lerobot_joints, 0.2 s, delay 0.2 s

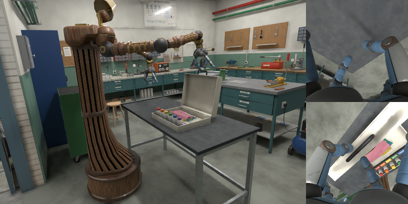R joints 32 89 -77 65 81 -90 -163, 908 -236 445, 19 7 -98, -94 -26 -20, 32, tips 0 -26 179, 146 0 158, 0 26 179, -146 0 157. L joints 59 95 -105 134 83 -75 94, 496 231 279, 0 -1 -100, -94 -34 0, 44, tips 0 32 179, 144 0 160, 0 -32 179, -146 0 158. Torso joints 467. Base. Camera 203 -1811 590, 14 96 -26, 99 -16 -5
{"right_j1.pos": 31.5, "right_j2.pos": 89.4, "right_j3.pos": -77.2, "right_j4.pos": 64.9, "right_j5.pos": 81.0, "right_j6.pos": -89.6, "right_j7.pos": -163.2, "right_grip.pos": 16, "right_thumb_x.pos": 0.0, "right_thumb_y.pos": -25.8, "right_thumb_z.pos": 178.8, "right_index_x.pos": 145.6, "right_index_y.pos": -0.1, "right_index_z.pos": 158.0, "right_middle_x.pos": 0.2, "right_middle_y.pos": 25.5, "right_middle_z.pos": 178.8, "right_ring_x.pos": -146.3, "right_ring_y.pos": 0.0, "right_ring_z.pos": 157.3, "left_j1.pos": 59.5, "left_j2.pos": 94.6, "left_j3.pos": -105.2, "left_j4.pos": 133.6, "left_j5.pos": 82.6, "left_j6.pos": -75.4, "left_j7.pos": 94.1, "left_grip.pos": 22, "left_thumb_x.pos": 0.0, "left_thumb_y.pos": 31.9, "left_thumb_z.pos": 178.8, "left_index_x.pos": 143.7, "left_index_y.pos": 0.1, "left_index_z.pos": 159.7, "left_middle_x.pos": 0.1, "left_middle_y.pos": -31.6, "left_middle_z.pos": 178.6, "left_ring_x.pos": -146.0, "left_ring_y.pos": 0.0, "left_ring_z.pos": 157.7, "t1.pos": 467.4, "forward.pos": 0.0, "left.pos": 0.0, "turn_left.pos": 0.0}

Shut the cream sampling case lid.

{"right_j1.pos": 31.4, "right_j2.pos": 88.6, "right_j3.pos": -77.4, "right_j4.pos": 64.8, "right_j5.pos": 80.4, "right_j6.pos": -89.0, "right_j7.pos": -163.3, "right_grip.pos": 16, "right_thumb_x.pos": 0.0, "right_thumb_y.pos": -25.3, "right_thumb_z.pos": 179.0, "right_index_x.pos": 146.1, "right_index_y.pos": -0.1, "right_index_z.pos": 157.5, "right_middle_x.pos": 0.2, "right_middle_y.pos": 25.5, "right_middle_z.pos": 179.2, "right_ring_x.pos": -146.3, "right_ring_y.pos": 0.0, "right_ring_z.pos": 157.5, "left_j1.pos": 59.5, "left_j2.pos": 94.7, "left_j3.pos": -105.2, "left_j4.pos": 133.6, "left_j5.pos": 82.6, "left_j6.pos": -75.4, "left_j7.pos": 94.1, "left_grip.pos": 22, "left_thumb_x.pos": 0.0, "left_thumb_y.pos": 32.2, "left_thumb_z.pos": 178.9, "left_index_x.pos": 147.0, "left_index_y.pos": 0.1, "left_index_z.pos": 156.5, "left_middle_x.pos": 0.1, "left_middle_y.pos": -31.4, "left_middle_z.pos": 178.6, "left_ring_x.pos": -145.0, "left_ring_y.pos": 0.0, "left_ring_z.pos": 158.2, "t1.pos": 467.4, "forward.pos": 0.0, "left.pos": -0.1, "turn_left.pos": 0.0}
